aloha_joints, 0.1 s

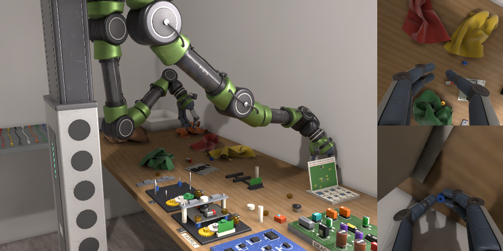R joints -5 44 36 -46 -63 -106, 743 -246 820, 2 -12 -99, -59 80 -11, 12, tips 0 -15 146, 12 14 147, -12 15 147. L joints 22 -2 127 45 -106 99, 467 289 950, 27 5 -96, 29 -96 3, 20, tips 0 20 146, 12 -18 147, -12 -18 147. Torso joints 636. Base. Camera -327 -1188 1330, 46 86 -22, 88 -47 -2
[0.391, -0.038, 2.209, 0.794, -1.858, 1.732, 0.16, 0.000, 0.020, 0.146, 0.012, -0.018, 0.147, -0.012, -0.018, 0.147, -0.096, 0.763, 0.630, -0.810, -1.103, -1.848, 0.10, 0.000, -0.015, 0.146, 0.012, 0.014, 0.147, -0.012, 0.015, 0.147, 0.636, 0.000, 0.000, 0.000]

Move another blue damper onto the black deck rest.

[0.391, -0.038, 2.209, 0.794, -1.858, 1.732, 0.16, 0.000, 0.019, 0.146, 0.012, -0.018, 0.147, -0.012, -0.018, 0.147, -0.096, 0.763, 0.630, -0.810, -1.103, -1.848, 0.00, 0.000, -0.010, 0.146, 0.012, 0.008, 0.147, -0.012, 0.009, 0.147, 0.636, 0.000, 0.000, 0.000]
